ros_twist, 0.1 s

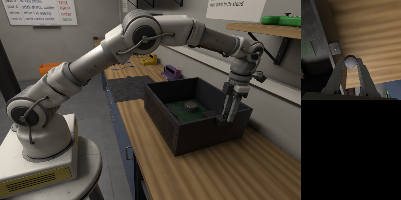R 647 -110 218, 0 0 -100, -30 -95 0, 31. Camera 184 -477 562, 32 81 -49, 94 -35 3

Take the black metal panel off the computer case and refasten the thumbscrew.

twist: {linear: {x: 0.070, y: 0.104, z: 0.016}, angular: {x: -0.02, y: 0.02, z: 0.33}}
gripper: {position: 0.026}
